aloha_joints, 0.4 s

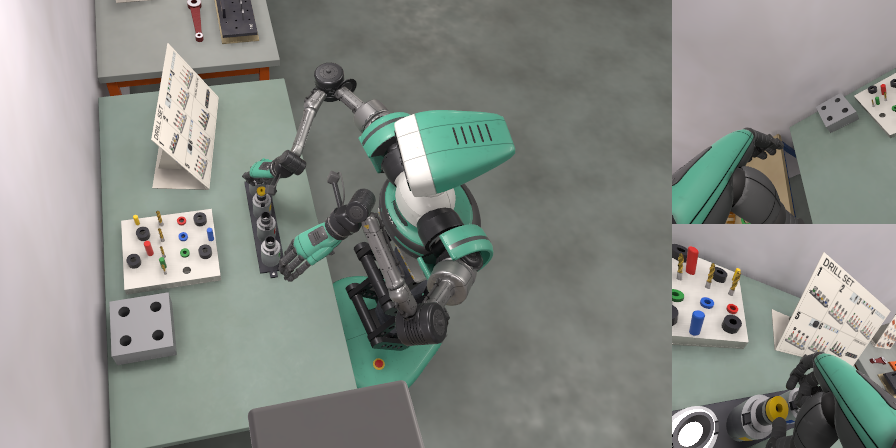R joints 69 80 -73 135 -134 97 -78, 396 -327 143, 0 -1 -100, 65 -76 0, 22, tips 17 21 107, 17 73 108, 6 43 73, -10 40 65, -21 39 58. L joints 119 37 -57 92 81 -115 50, 437 153 539, 0 0 -100, -100 0 0, 96, tips 15 12 123, 21 -106 124, 4 -106 125, -13 -107 122, -28 -104 102. Torso joints 314. Base. Camera 734 785 1834, -26 -46 -85, -92 38 8
[2.070, 0.651, -1.000, 1.607, 1.408, -2.013, 0.872, 1.00, 0.015, 0.012, 0.123, 0.021, -0.106, 0.124, 0.004, -0.106, 0.125, -0.013, -0.107, 0.122, -0.028, -0.104, 0.102, 1.211, 1.402, -1.273, 2.352, -2.332, 1.689, -1.366, 0.23, 0.017, 0.021, 0.107, 0.017, 0.073, 0.108, 0.006, 0.043, 0.073, -0.010, 0.040, 0.065, -0.021, 0.039, 0.058, 0.314, 0.000, 0.000, 0.000]

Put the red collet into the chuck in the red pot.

[2.070, 0.652, -1.000, 1.607, 1.408, -2.013, 0.873, 1.00, 0.015, 0.012, 0.123, 0.021, -0.106, 0.124, 0.004, -0.106, 0.125, -0.013, -0.107, 0.122, -0.028, -0.104, 0.102, 1.247, 1.199, -1.250, 2.043, -2.355, 1.699, -1.458, 0.23, 0.016, 0.021, 0.107, 0.017, 0.073, 0.108, 0.006, 0.043, 0.074, -0.010, 0.040, 0.066, -0.021, 0.039, 0.059, 0.314, 0.000, 0.000, 0.000]
